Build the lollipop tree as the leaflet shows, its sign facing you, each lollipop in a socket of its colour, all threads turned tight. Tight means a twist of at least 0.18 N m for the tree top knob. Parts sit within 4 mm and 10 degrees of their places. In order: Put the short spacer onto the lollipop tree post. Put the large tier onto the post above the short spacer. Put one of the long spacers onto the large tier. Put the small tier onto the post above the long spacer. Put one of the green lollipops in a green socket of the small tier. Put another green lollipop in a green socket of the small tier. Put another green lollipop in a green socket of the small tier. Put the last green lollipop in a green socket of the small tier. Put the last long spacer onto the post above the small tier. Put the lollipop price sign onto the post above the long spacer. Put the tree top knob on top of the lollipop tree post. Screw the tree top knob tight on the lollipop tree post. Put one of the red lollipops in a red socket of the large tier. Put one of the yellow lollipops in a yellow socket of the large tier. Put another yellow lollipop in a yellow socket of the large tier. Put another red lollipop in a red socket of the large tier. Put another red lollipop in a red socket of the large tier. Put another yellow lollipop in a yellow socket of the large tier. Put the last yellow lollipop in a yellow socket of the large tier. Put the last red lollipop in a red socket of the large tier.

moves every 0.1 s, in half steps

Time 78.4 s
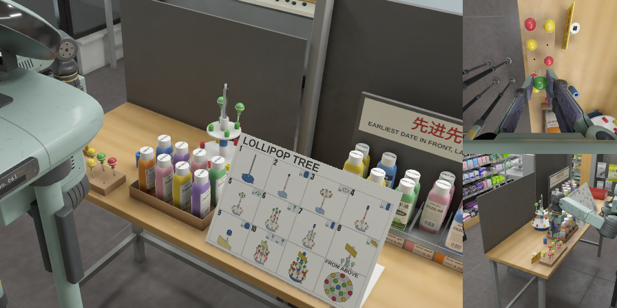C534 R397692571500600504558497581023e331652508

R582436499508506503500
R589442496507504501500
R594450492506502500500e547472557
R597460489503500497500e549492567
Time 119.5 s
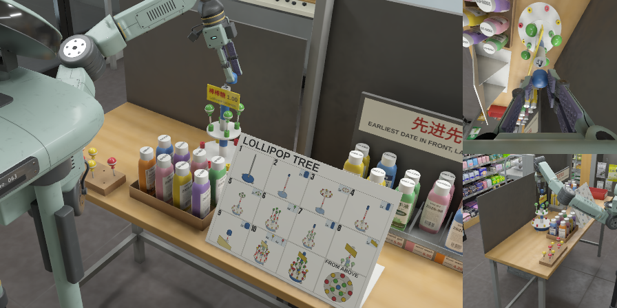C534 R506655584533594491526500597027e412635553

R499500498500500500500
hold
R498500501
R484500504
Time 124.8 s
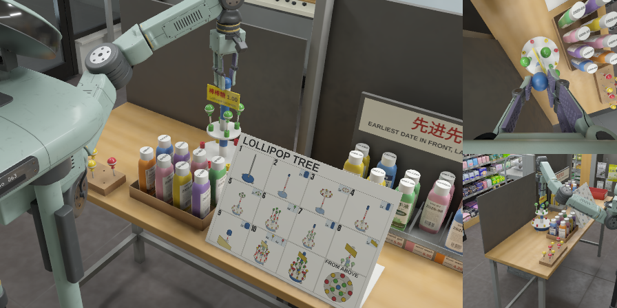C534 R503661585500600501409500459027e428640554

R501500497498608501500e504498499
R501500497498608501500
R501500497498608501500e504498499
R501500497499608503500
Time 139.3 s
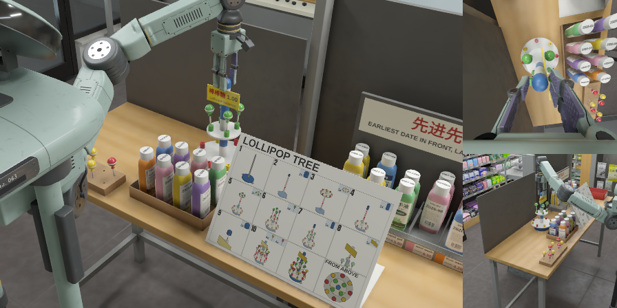C534 R503661584500600500438500422038e427636552

R500498500500392500500
R500500500500392500500
R500500500500392500500
R498500501500392500500
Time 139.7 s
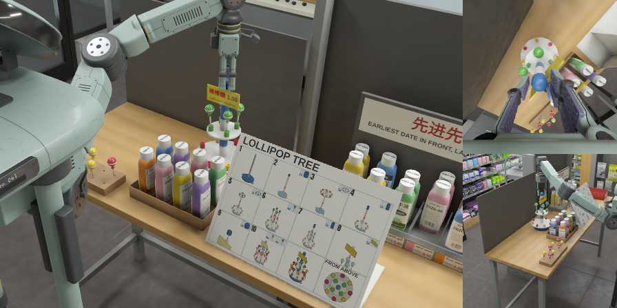C534 R503661584500600500515500401038e427632550

R500498500502390499500
R500500500500390500500e499494496
R500500500500392500500e500502500
R500502500500392500500
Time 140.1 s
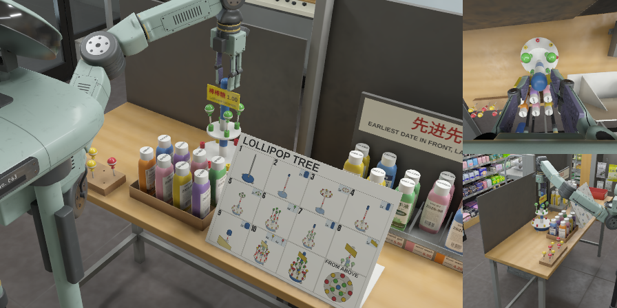C534 R503661584500600500583500444038e426631549

R500500500500394500500e500498500
R500498500500390500500e501502502
R500500500500392500500
R498500501500390500500e501502502
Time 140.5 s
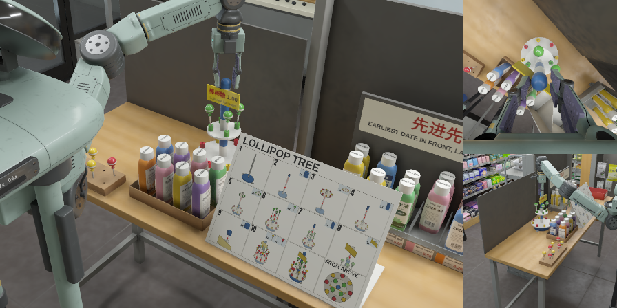C534 R503661584500600500597500524038e426630549

R500500500500390500500
R500502500500392500500e500498500
R500500500500392500500e501504504
R500500500500392500500
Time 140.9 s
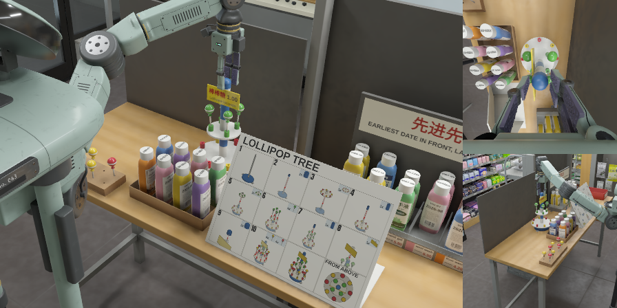C534 R503661584500600500548500588038e426631549

R500500500500398500500
R500498500500438500500
hold
hold
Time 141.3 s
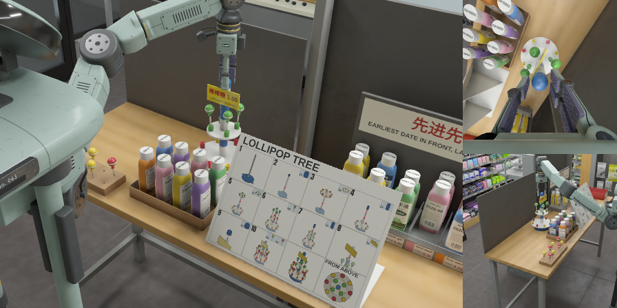C534 R503661585500600500512500599038e426629548

hold
R499500498500506500479
R500500500500518500500
R500500500500554500500
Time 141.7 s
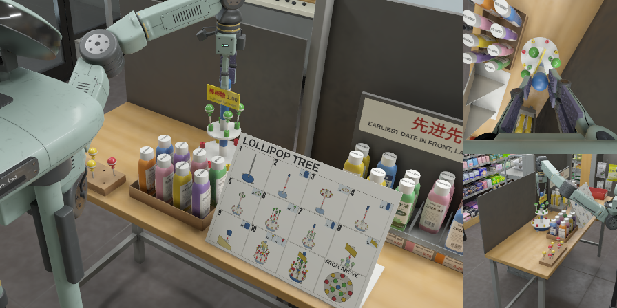C534 R503661584500600500524500597029e426629548

R500500500500590500500
R500500500500602500500
R500500500500606500500
R501500502500608500500
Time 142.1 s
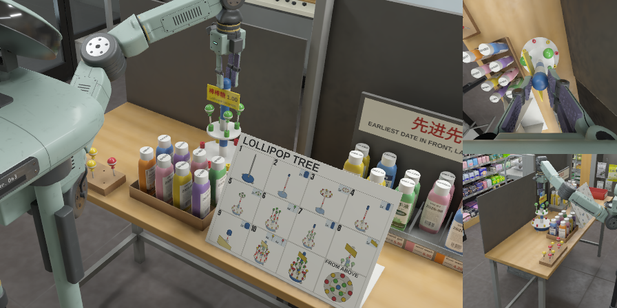C534 R503661584500600500585500553028e426632550

R503500501500608500500
R503500501500608500500
R503500501500608500500
R503500501499606498500
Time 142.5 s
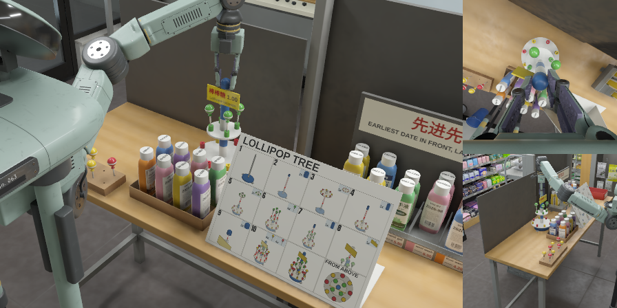C534 R503661584499600500596501474027e427635551

R503500501499610498500
R502500499499608498500
R502500499499610498500
R502500499500610500500
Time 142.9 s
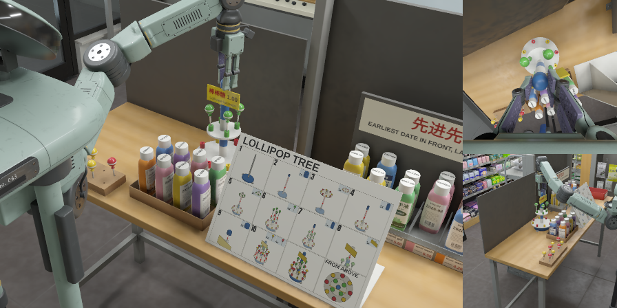C534 R503661584500600500547501412027e427638553

R502500499498610501500
R502500499498610501500
R502500499497610499500
R502500499497608499500
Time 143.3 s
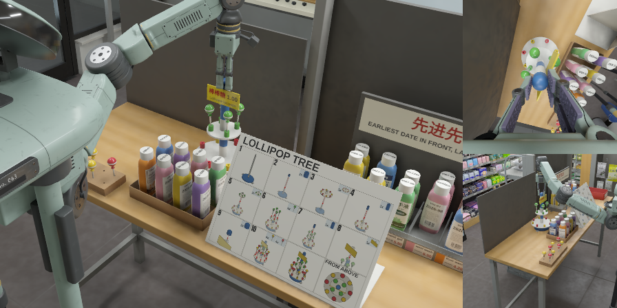C534 R503661585500600501468501405027e428640554

R502500499498608501500e503502501
R501500497498610501500
R501498497498608501500e504498499
R501498497498606501500
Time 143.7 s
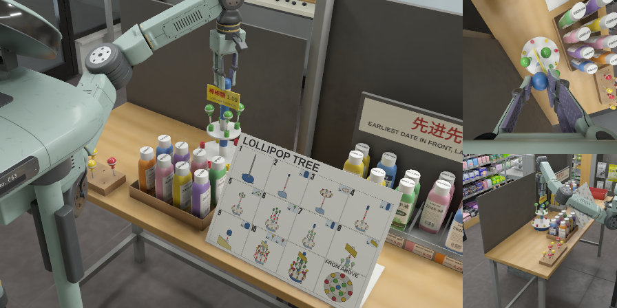C534 R503661585500600501409501459027e428640554

R501498497498610501500e504498499
R501498497498610501500
R501498497499608503500e505496496
R499498498499608503500
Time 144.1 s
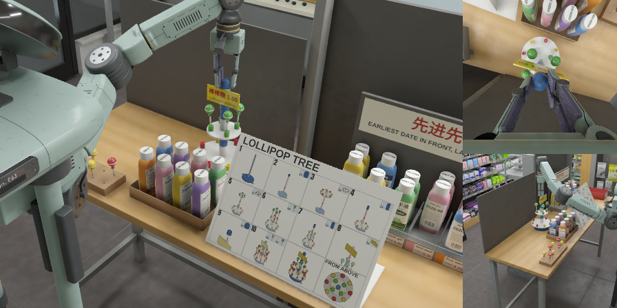C534 R503661585501600500408501539027e428640554

R499498498499602503510e503498497
R500498500501560502500
R500500500501522502500
hold
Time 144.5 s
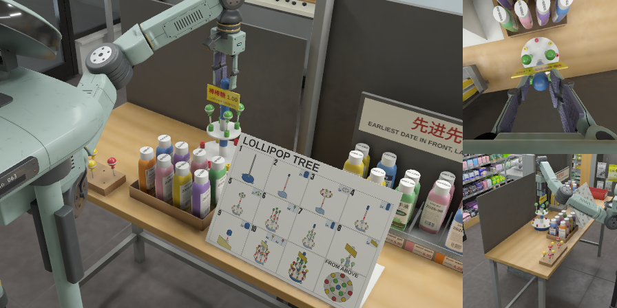C534 R503661584500600500429500571038e428640554

R500500500500492500500
R500500500500454500500
R500500500500414500500
R500500500500396500500
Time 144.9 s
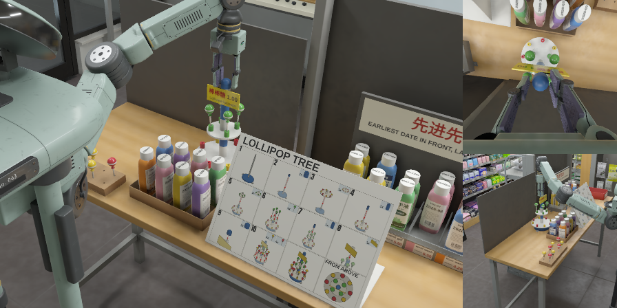C534 R503661584500600500406500534038e428639553

R500500500500390500500
R500498500500390500500
R500500500500390500500
R500500500500392500500
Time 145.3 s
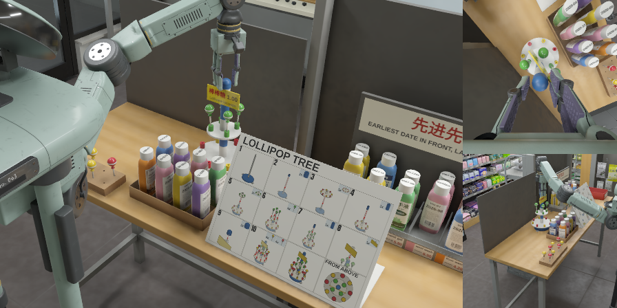C534 R503661584500600500411500453038e428637552

R500500500500392500500
R500500500500390500500
R500500500500390500500
R500498500500390500500
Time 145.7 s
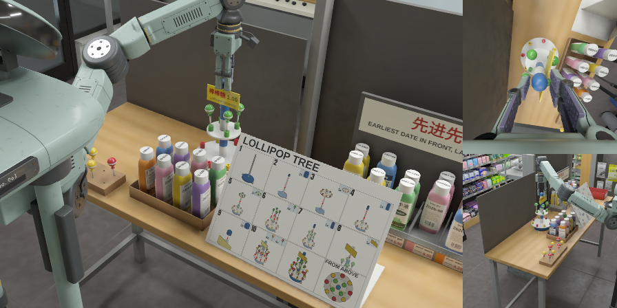C534 R503661584500600500475500403038e427634551

R498500501502392499500
R500500500502392499500
R500500500500390500500
R500500500500392500500
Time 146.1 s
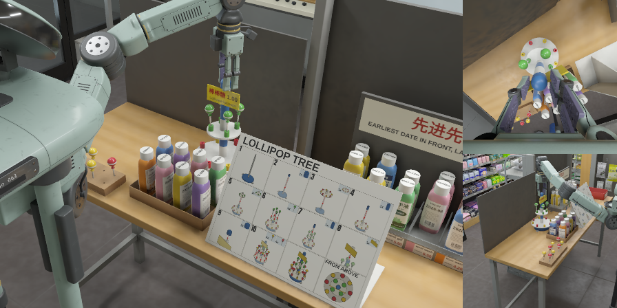C534 R503661584500600500554500416038e426631549

R500500500500392500500e499496498
R498498501500392500500
R501500502500390500500e502502499
R500500500500392500500
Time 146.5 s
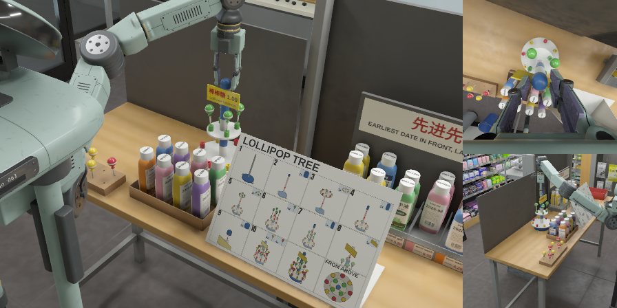C534 R503661584500600500598500482038e426630549

R500502500500390500500e499498498
R500500500500388500500e500506504
R500500500500392500500
R500500500500392500500e499498498
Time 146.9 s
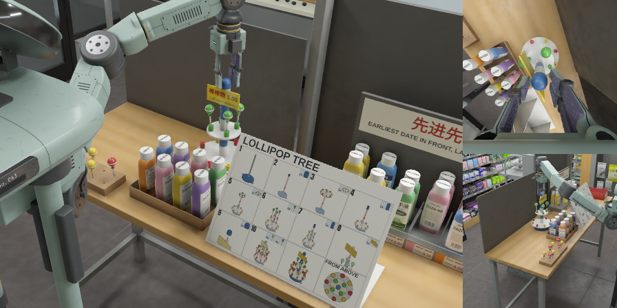C534 R503661585500600500580500560038e426630549

R500498500500390500500e501504502
R500500500500390500500
R500502500500400500500
R500500500500436500500
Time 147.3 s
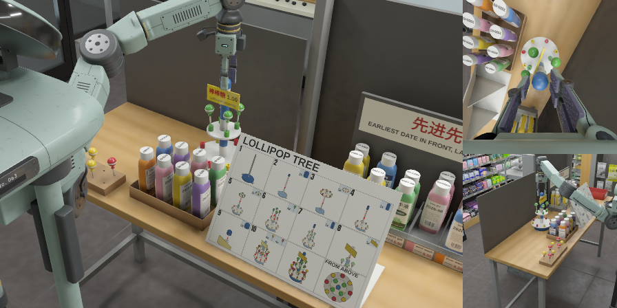C534 R503661584500600500516500599038e426629548

R500498500500480500500
hold
R500500500500500500500
R500500500500502500479
R500500500500506500500
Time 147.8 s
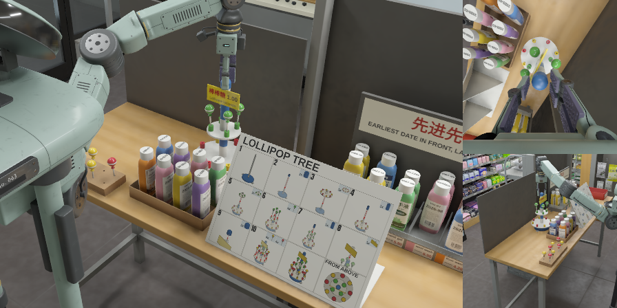C534 R503661584500600500512500599037e426629548

R500500500500516500500
R500500500500552500500
R500500500500586500500
R500500500500602500500
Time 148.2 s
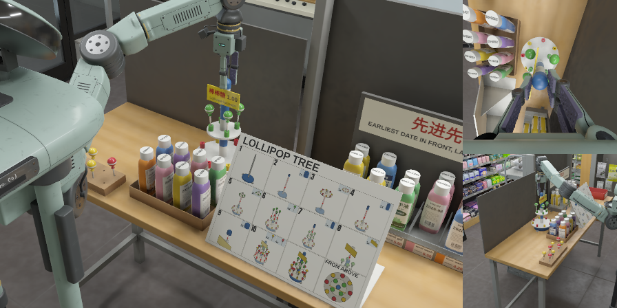C534 R503661584500600500548500588028e426631549

R500500500500604500500
R500500500500602500500
R500500500500602500500
R501500502500604500500
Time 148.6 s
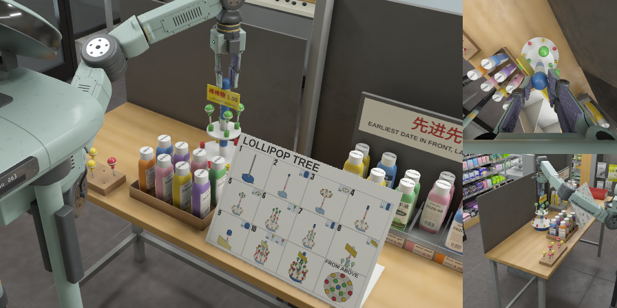C534 R503661584500600500596500529028e426633551

R501500502500604500500
R501500502500602500500
R501500502500602500500
R503500501500604500500
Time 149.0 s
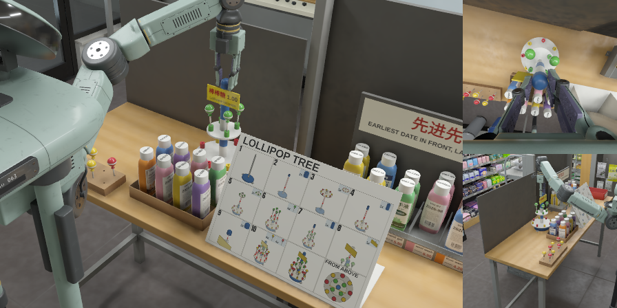C534 R503661584500600500588500452028e427636552

R503500501500604500500
R503500501500606500500
R503500501500604500500
R503500501500604500500
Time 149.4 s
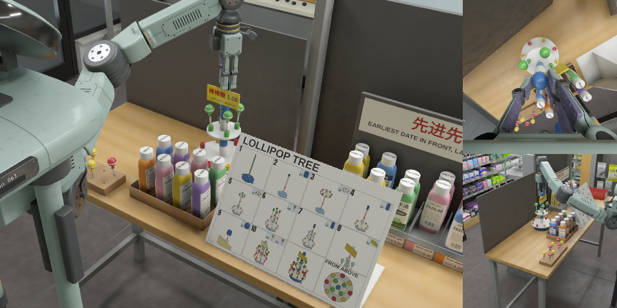C534 R503661584500600500529500404028e427639553

R504500500500604500500
R504500499500602500500
R504500499500604500500
R504500499500604500500e504500499
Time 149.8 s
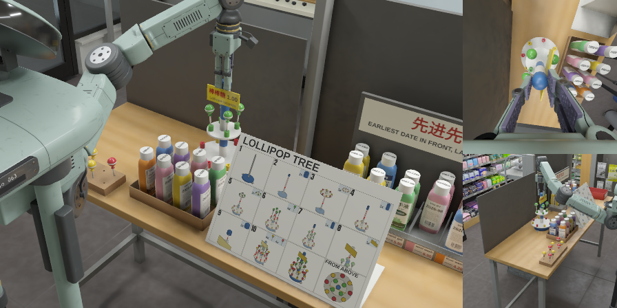C534 R503661585500600500453500412028e428640554

R504500499500604500500
R504500499500604500500e502498499
R503500497500604500500
R501500497500604500500e503498501
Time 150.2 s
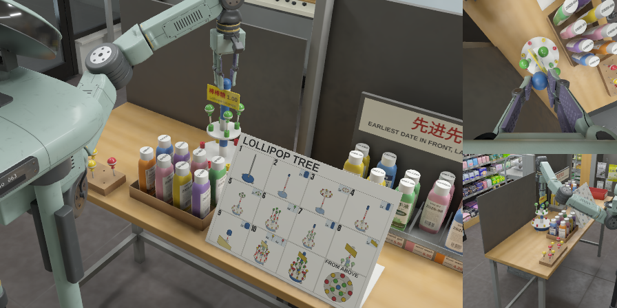C534 R503661585500600500404500472028e428640554

R501500497500604500500
R501498497498604501500e501498497
R501498497498602501500
R502498499500578500500
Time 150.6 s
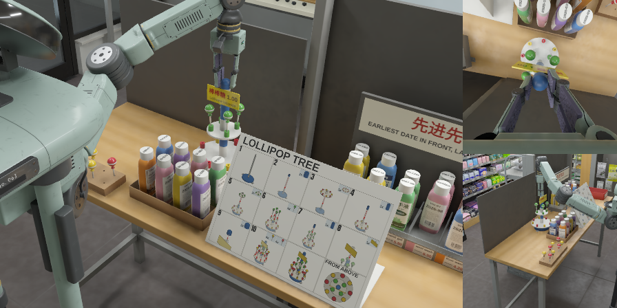C534 R503661584499600500411500545027e429640554

R502498499499552498500
R502498499499526498500
Re495494498
hold
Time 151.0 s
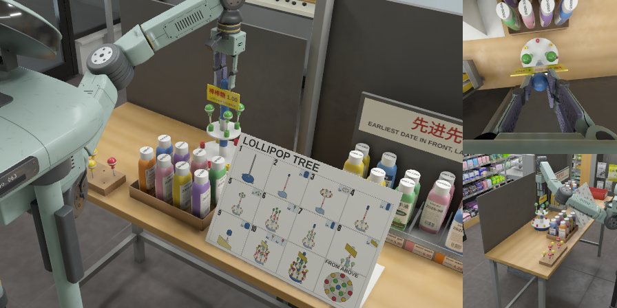C534 R503661584499600500423499564027e429640554

hold
R502498499499516498500
R502498499499530498500
R502498499499538498500
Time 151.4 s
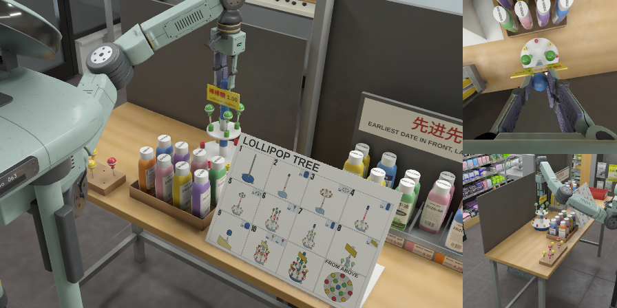C534 R503661584499600500430500572027e429640554

R502498499499536498500
R502498499499524498500
hold
R502498499499506498500
